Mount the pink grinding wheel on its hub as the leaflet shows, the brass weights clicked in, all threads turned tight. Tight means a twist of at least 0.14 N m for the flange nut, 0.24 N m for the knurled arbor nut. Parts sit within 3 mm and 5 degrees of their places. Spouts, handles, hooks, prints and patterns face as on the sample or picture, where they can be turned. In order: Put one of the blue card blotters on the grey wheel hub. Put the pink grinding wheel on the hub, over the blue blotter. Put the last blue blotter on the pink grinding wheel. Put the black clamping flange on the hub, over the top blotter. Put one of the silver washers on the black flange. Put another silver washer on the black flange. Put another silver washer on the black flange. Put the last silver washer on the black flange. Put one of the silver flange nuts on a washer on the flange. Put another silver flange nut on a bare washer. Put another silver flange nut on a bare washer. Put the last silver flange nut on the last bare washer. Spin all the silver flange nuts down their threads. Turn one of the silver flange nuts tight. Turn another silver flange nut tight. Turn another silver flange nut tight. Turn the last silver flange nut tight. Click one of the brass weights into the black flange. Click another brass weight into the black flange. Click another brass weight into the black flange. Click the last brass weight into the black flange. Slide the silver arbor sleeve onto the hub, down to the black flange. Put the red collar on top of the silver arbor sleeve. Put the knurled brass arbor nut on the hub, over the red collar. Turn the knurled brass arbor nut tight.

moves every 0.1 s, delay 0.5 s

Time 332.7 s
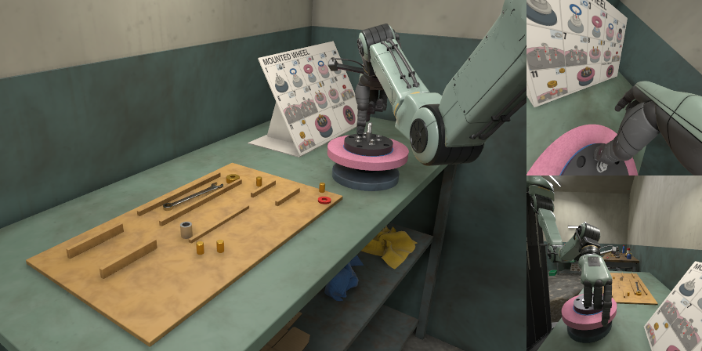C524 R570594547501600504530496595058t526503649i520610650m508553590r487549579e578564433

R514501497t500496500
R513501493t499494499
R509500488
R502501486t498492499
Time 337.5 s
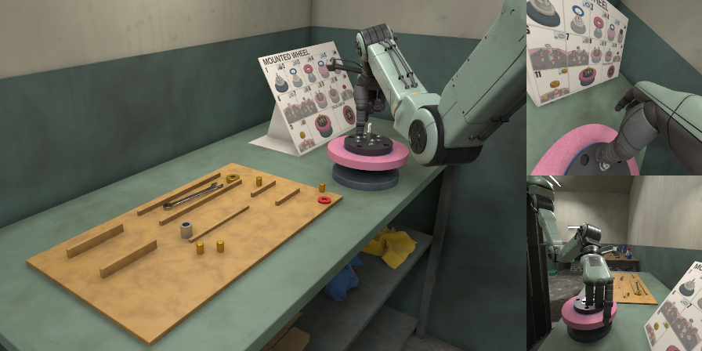C524 R569594546501600504529496596059t523503649i520610650m508553590r487549579e578563433

R512500494t503498500
R514501497
R513501494t499495499
R510500489t498495499
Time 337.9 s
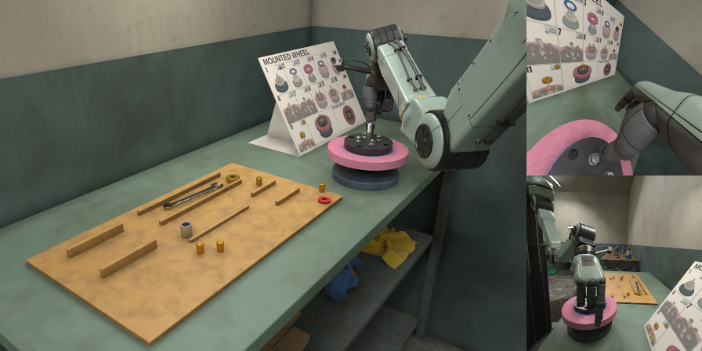C524 R573594545501600504530496595053t518509649i520610650m508553590r487549579e580566431

R502501485t497493499
R495501485t497489499
R488500490t500489499
R486500495t503493500
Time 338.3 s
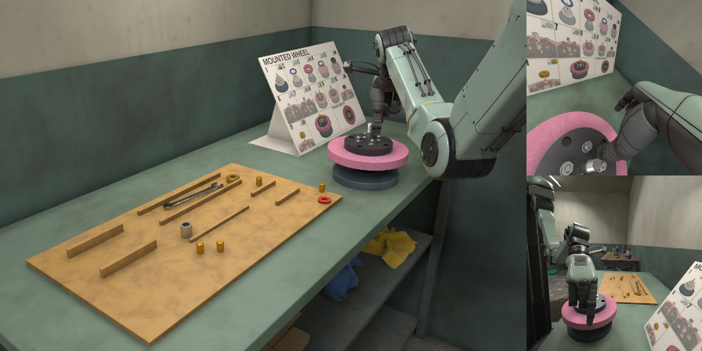C524 R577594541501600504529496595055t521506649i520610650m508553590r487549579e582568428

R494500494
R503501491t502502501
R505500493t501505501
hold
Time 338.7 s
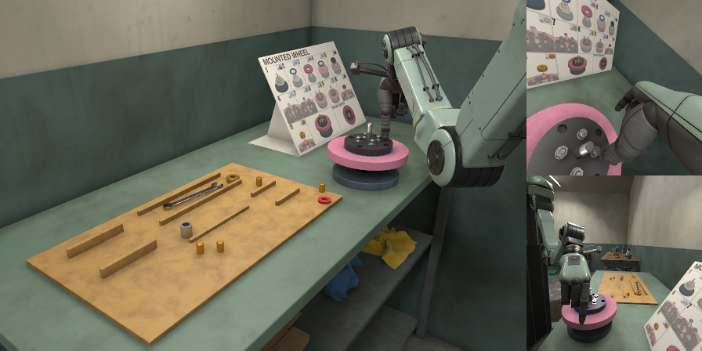C524 R580594536501600504529496596058t516504648i520610650m508553590r487549579e583570424

hold
Rt500502500
hold
hold
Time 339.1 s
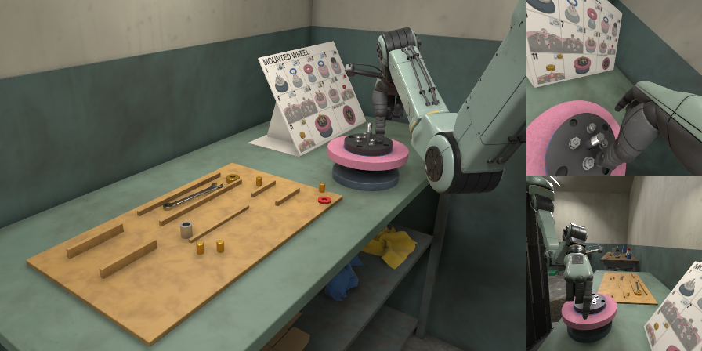C524 R578594533501600504529496596064t519497648i520610650m508553590r487549579e582572422

hold
hold
hold
R493500500
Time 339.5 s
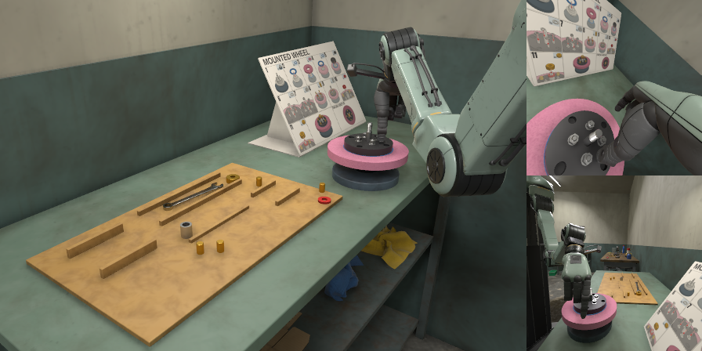C524 R578594532501600504529496596060t519502649i520610650m508553590r487549579e582572421

R487500499
R491500494
R496500489
R494501488t504496500
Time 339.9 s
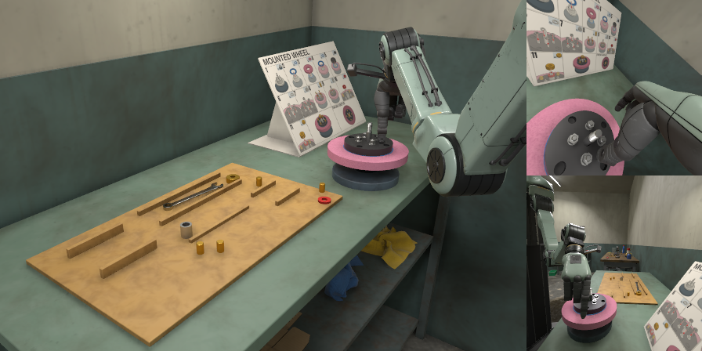C524 R578594532501600504529496596059t520503649i520610650m508553590r487549579e582572422

R490500491t504495500
R487500497t506494500
R485500504t508496500
R490500510t508500500
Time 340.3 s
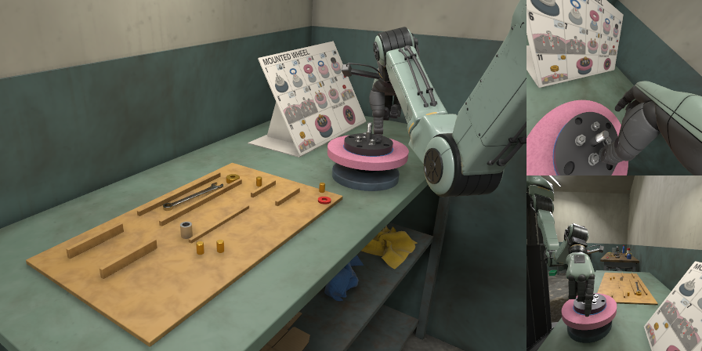C524 R575594532501600504529496596055t517506649i520610650m508553590r487549579e581572421

R496500514t505503500
R494500512t502503500
R490500508t498503500
R486499504t497502500
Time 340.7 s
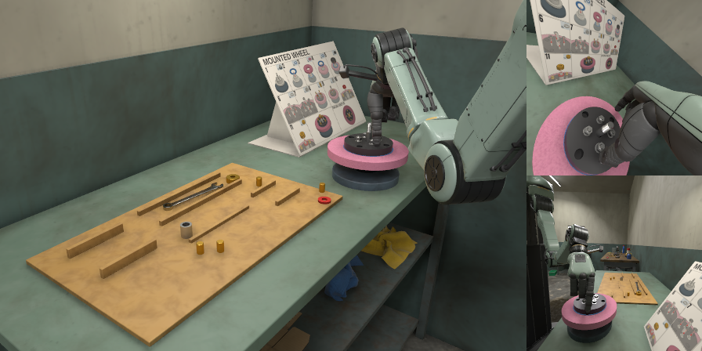C524 R573594528501600504529496596060t515502648i520610650m508553590r487549579e580574418

R485499502t498503501
R487500505
R491500510t504505501
R498500513t505507501
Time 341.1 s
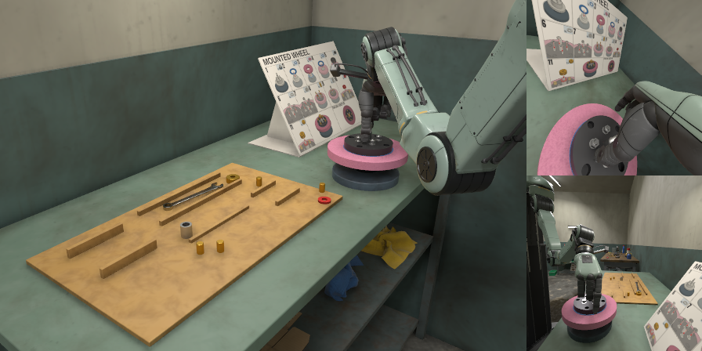C524 R569594532501600504529496596061t523500648i520610650m508553590r487549579e578571422

R505499513t504509501
R511500508t500509501
R514500504
R513500506t496503500
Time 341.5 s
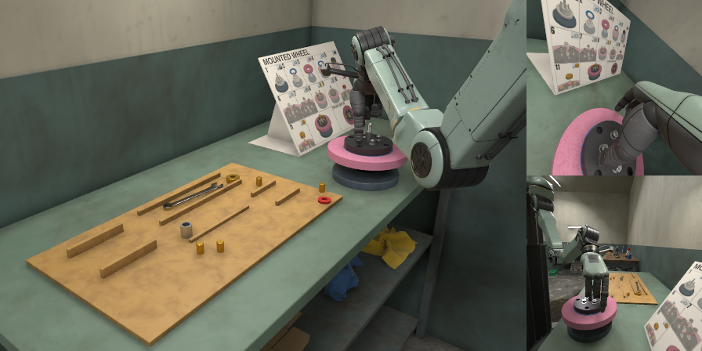C524 R563594534501600504529496596064t516498648i520610650m508553590r487549579e576570424

R511500510t492502500
R505500513t496499500
R502500514t497498500
R506500512t496500500
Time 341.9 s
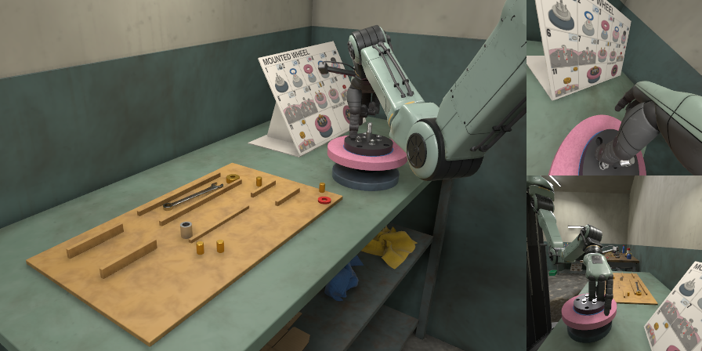C524 R563594539501600504529496596058t524504649i520610650m508553590r487549579e576567428

R511500508
R514500502t495500499
R514500496t493500499
R512500491t489499499
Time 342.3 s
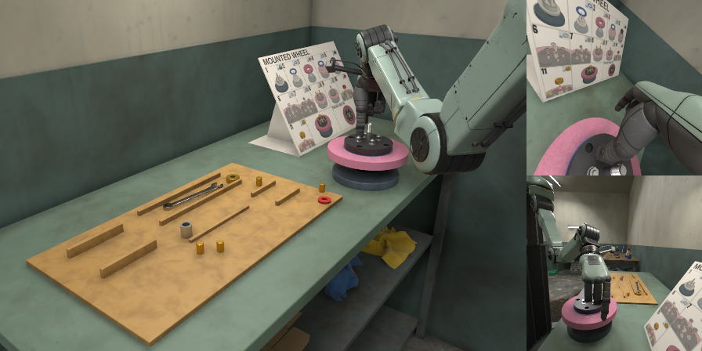C524 R567594543501600504529496596058t522504649i520610650m508553590r487549579e577565430

R508500487t491496499
R507501486t495493499
R510500489t500496500
R513500495t503499500
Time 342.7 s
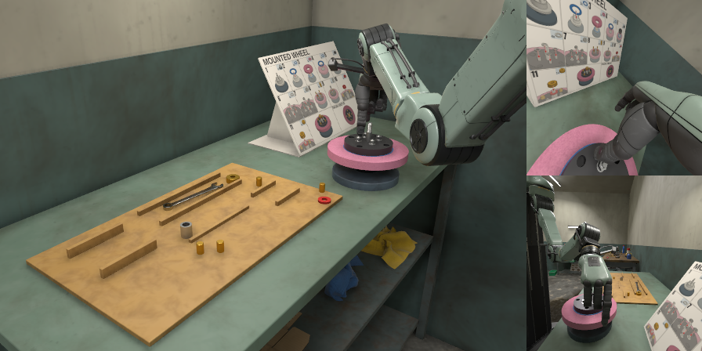C524 R569594547501600504529496595059t525503649i520610650m508553590r487549579e578564433

R514501497t501497500
R513500493t498495499
R509500489
R502501486t497493499
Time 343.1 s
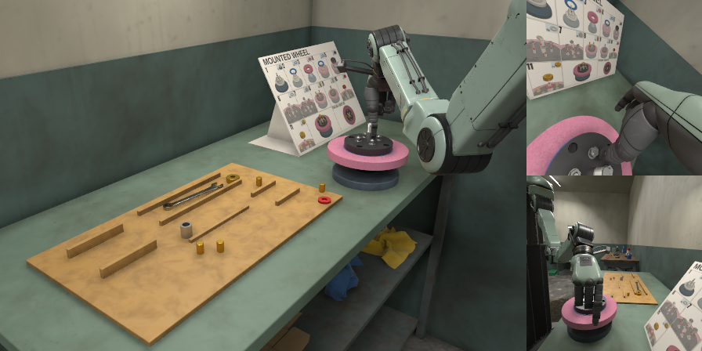C524 R574594542501600504529496596058t515503648i520610650m508553590r487549579e580567429

R495501485t497489499
R489500490t500488499
R486501495
R494501494t503497500
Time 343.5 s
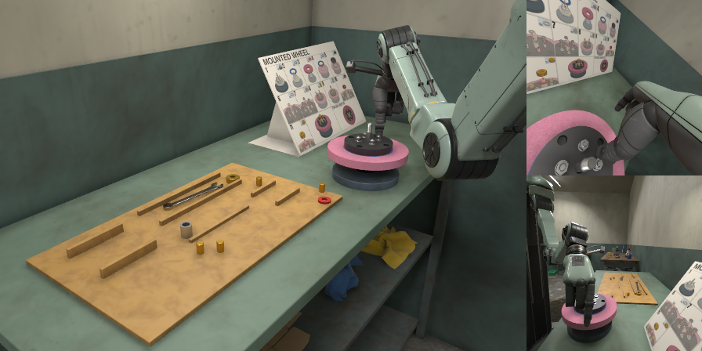C524 R579594541501600504529496596055t521506649i520610650m508553590r487549579e583568428

R503500491t502503501
R505499493t501505501
R502499497
hold
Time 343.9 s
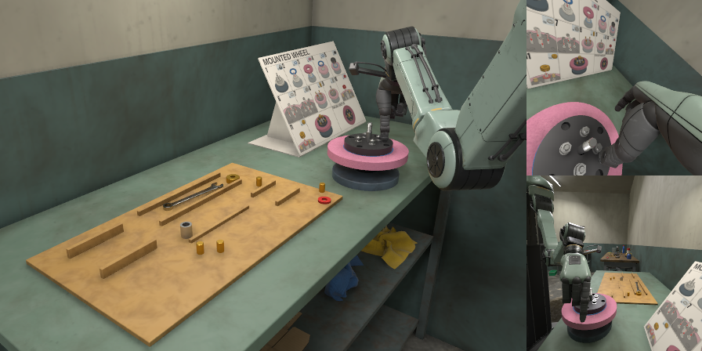C524 R579594535501600504529496596062t516500648i520610650m508553590r487549579e583571424

hold
Rt500501500
hold
hold
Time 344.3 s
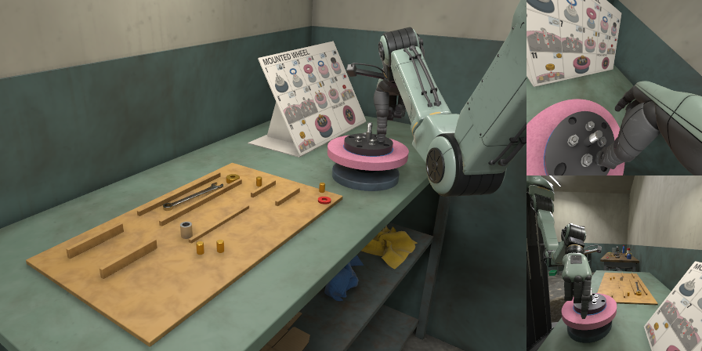C524 R578594532501600504529496596062t519500648i520610650m508553590r487549579e582572421

R493500500
R487500499
R490500494
R496500490
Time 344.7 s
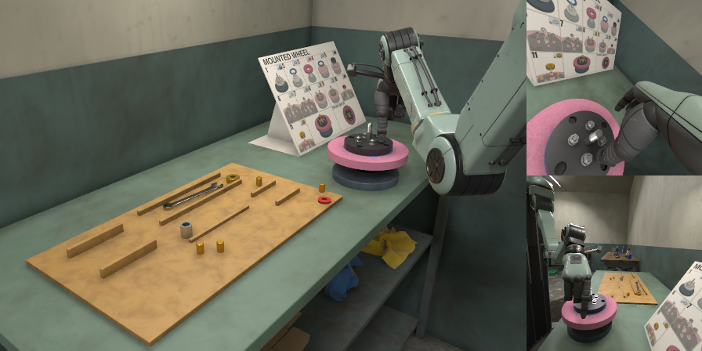C524 R578594532501600504529496596060t519502649i520610650m508553590r487549579e582572421

R495500489t504497500
R490500491t505495500
R486501497t506494500
R485501504t508495500
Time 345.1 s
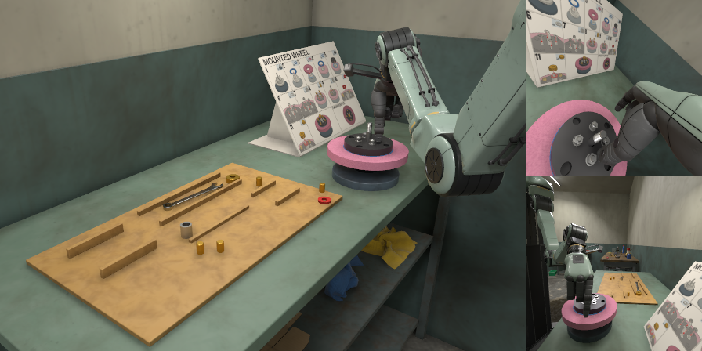C524 R576594532501600504529496596059t519503649i520610650m508553590r487549579e581572421

R490500510t509500500
R496500513
R495500512t502504500
R490500508t498503500
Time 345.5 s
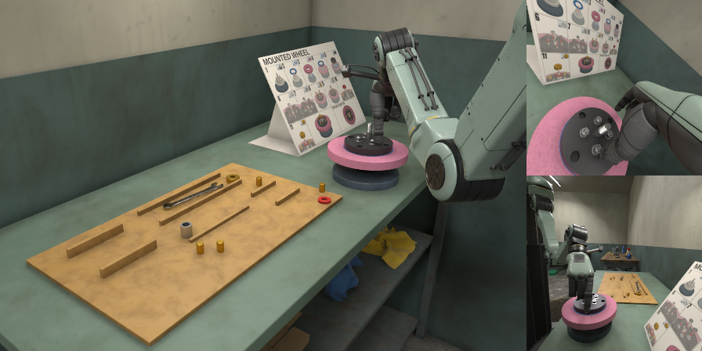C524 R574594529501600504529496596055t515506649i520610650m508553590r487549579e581573419

R486499503t497502501
R485499501t498503501
R487500505
R491500510t503505501
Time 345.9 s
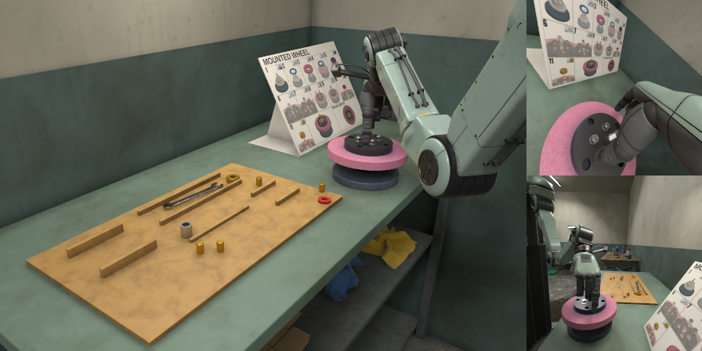C524 R569594532501600504529496596062t523500648i520610650m508553590r487549579e579572421

R498500513t504507501
R505500513t502508501
R511500508t500508501
R514500504t497505500
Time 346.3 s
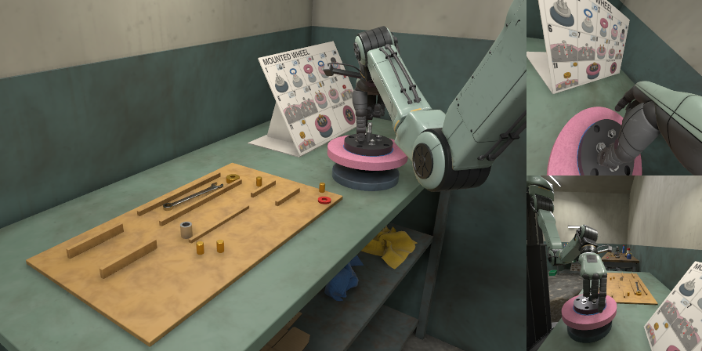C524 R564594533501600504529496596063t517499648i520610650m508553590r487549579e577570423

R514500506t494504500
R512500511t491503499
R506500513t494500499
R502500513t496500500
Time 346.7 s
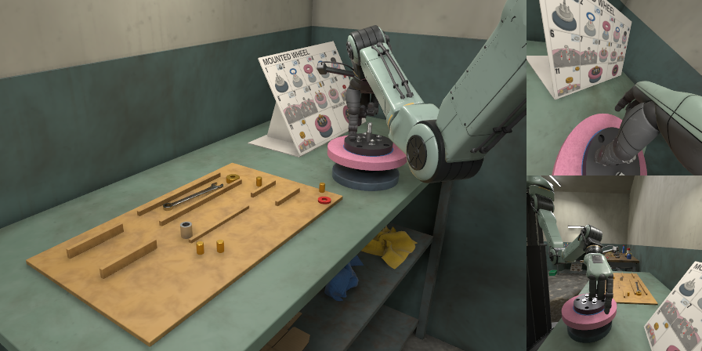C524 R562594538501600504529496596059t523502649i520610650m508553590r487549579e575568427

R505500512
R511500509t496502500
R514500503t495502500
R515500496
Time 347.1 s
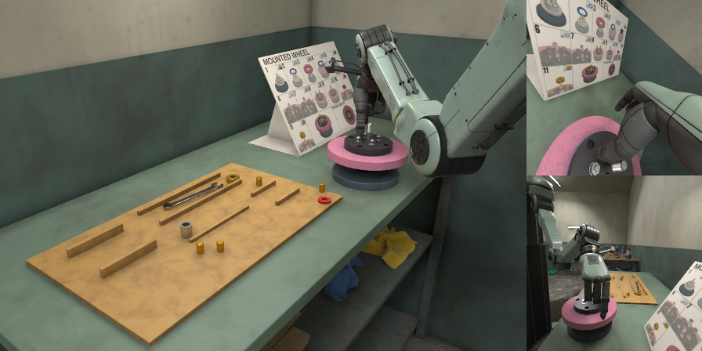C524 R567594541501600504529496596057t521505649i520610650m508553590r487549579e577566429

R511500490t491499499
R506500487t495496499
R507501487t496493499
R510500490t501495500
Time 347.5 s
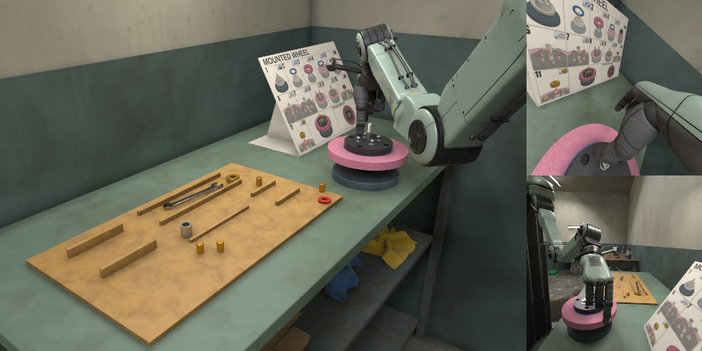C524 R569594547501600504529496596057t522504649i520610650m508553590r487549579e578563433

R513500495t504498500
R515501497
R513502493t498496500
R509501489t497495500
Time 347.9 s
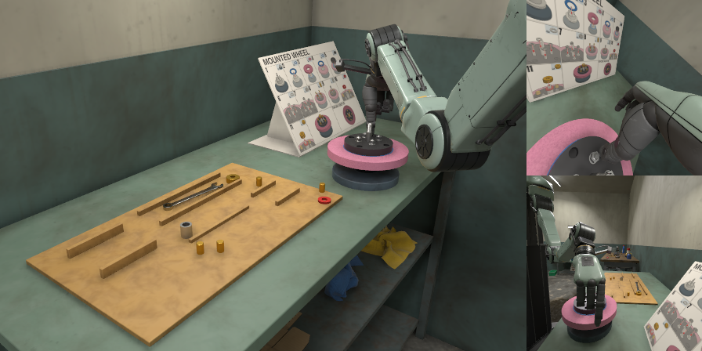C524 R573594544501600504529496595053t517508649i520610650m508553590r487549579e580566430

R502500486t497493499
R495501486t496489499
R488501490t498487499
R486501495t502491499
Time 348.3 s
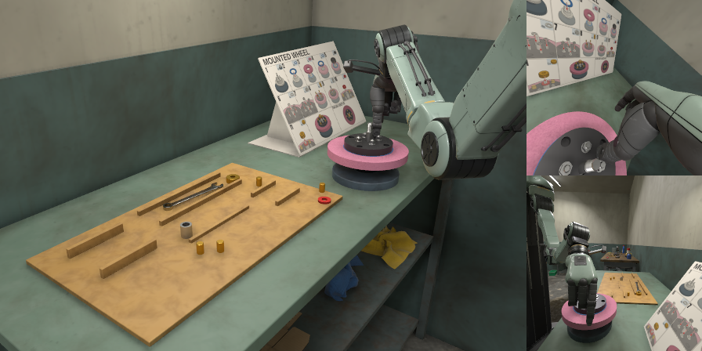C524 R578594541501600504529496596056t522506649i520610650m508553590r487549579e582568428

R494500494t503496499
R503500491t502502500
R504500492t502505501
Rt501505501
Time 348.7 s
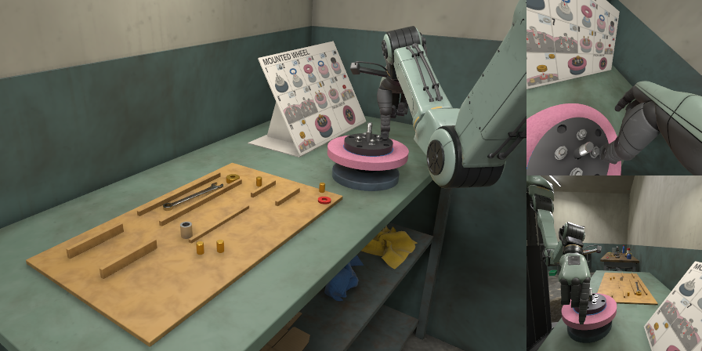C524 R580594536501600504529496596056t516505649i520610650m508553590r487549579e583570424

R500500500
hold
hold
hold
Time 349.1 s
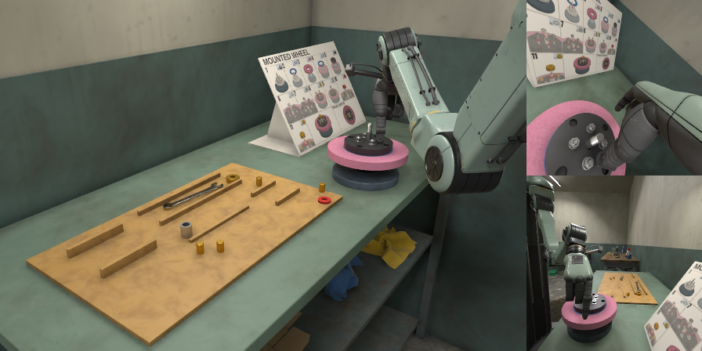C524 R578594533501600504529496596064t518497648i520610650m508553590r487549579e582572422

hold
R493500500
R487500499
R490500494
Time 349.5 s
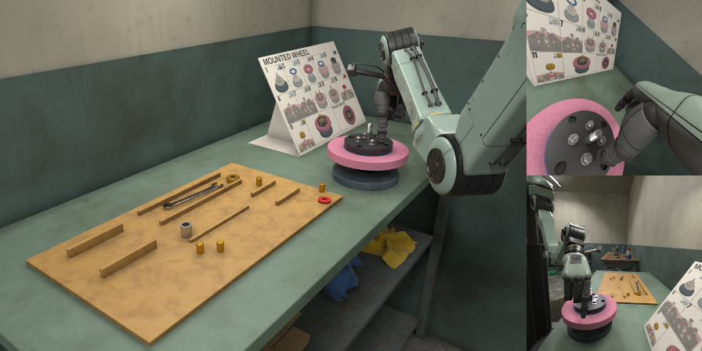C524 R578594532501600504529496596060t519502649i520610650m508553590r487549579e582572421

R496500489
R495500489t504497500
R490500492
R486501497t506496500
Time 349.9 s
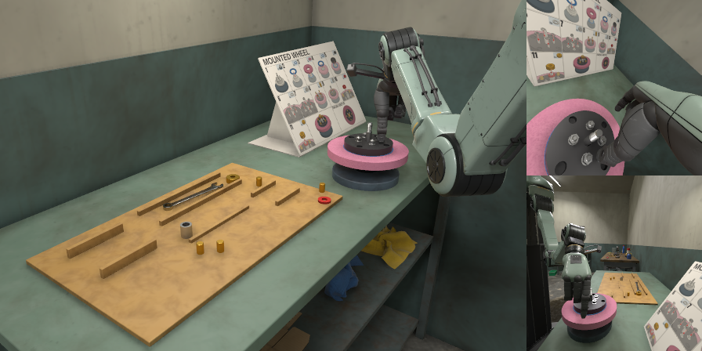C524 R578594532501600504529496596060t519502649i520610650m508553590r487549579e582572421

R486501504t508497500
R491500510
R495500513t506504501
R494500512t502505501
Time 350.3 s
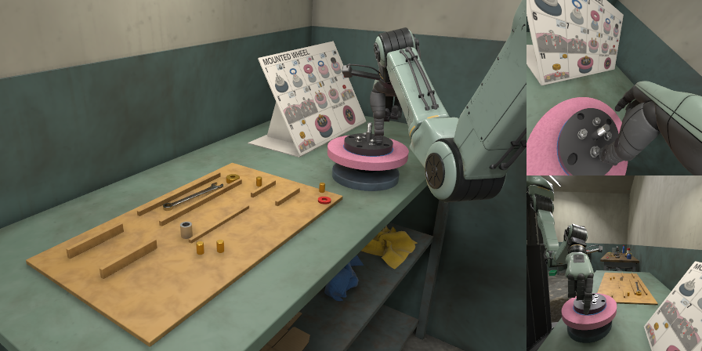C524 R575594529501600504529496596056t516506649i520610650m508553590r487549579e581573419

R489500509t499503500
R486499504t497502500
R486499502t499503500
R488500505
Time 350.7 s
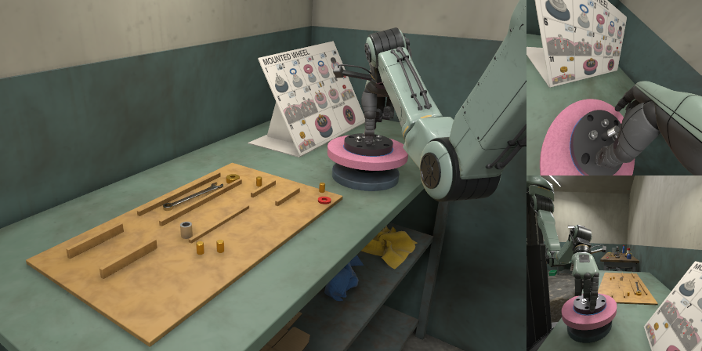C524 R569594530501600504529496596064t522498648i520610650m508553590r487549579e579572420

R491501510t504505501
R498501513t504507501
R505500513t503508501
R511500508t500508501
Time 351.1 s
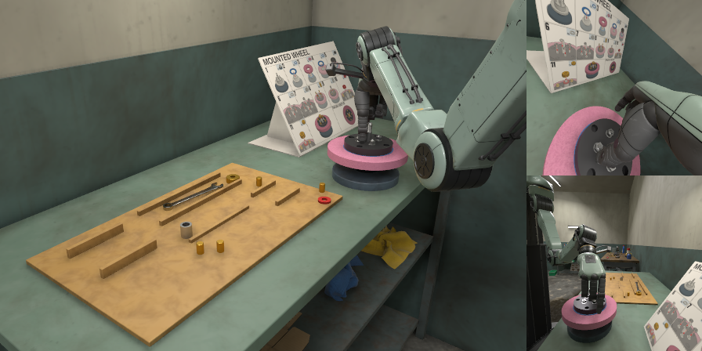C524 R566594533501600503529496596062t518500648i520610650m508553590r487549579e577570423

R513500504t497505501
R513500506t495503500
R511500511t492502500
R505500513t496499500
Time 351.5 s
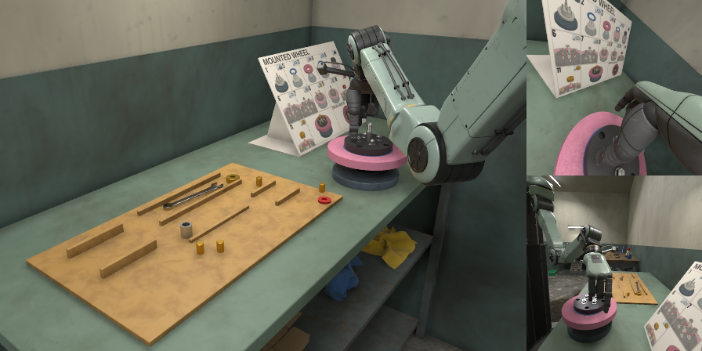C524 R562594537501600503529496596063t522499648i520610650m508553590r487549579e575568426

R502500513t497500500
R506500511t496502500
R510500508
R513500502t494501499
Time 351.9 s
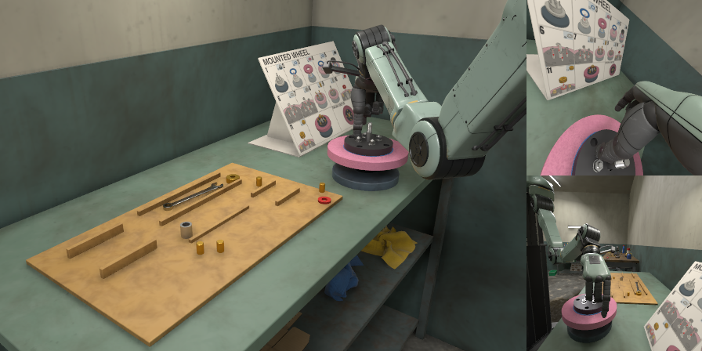C524 R566594540501600504529496595055t522506649i520610650m508553590r487549579e577567428

R514500496
R512500491t490499499
R508500487t491495499
R508501486t495492499
